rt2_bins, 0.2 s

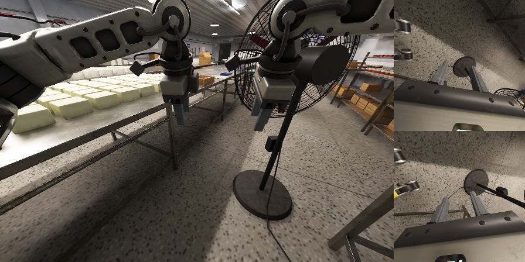R 469 -86 179, 28 0 -96, 96 2 28, 50. L 466 114 180, 28 1 -96, 96 1 28, 50. Base. Head 10 30. Camera 129 16 326, 85 15 -50, 17 -98 0

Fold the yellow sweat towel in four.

0 128 128 128 128 128 128 140 128 128 128 128 128 128 140 161 128 128 128 128
